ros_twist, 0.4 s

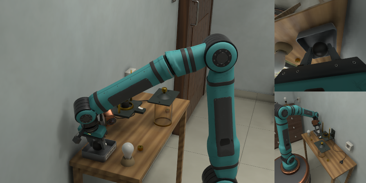R 593 -26 787, -13 -36 -92, 94 -35 0, 49. Camera 335 1326 1662, 6 -91 -41, -100 -7 1

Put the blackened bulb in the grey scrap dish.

twist: {linear: {x: 0.008, y: 0.020, z: -0.030}, angular: {x: 0.07, y: -0.03, z: 0.00}}
gripper: {position: 0.047}
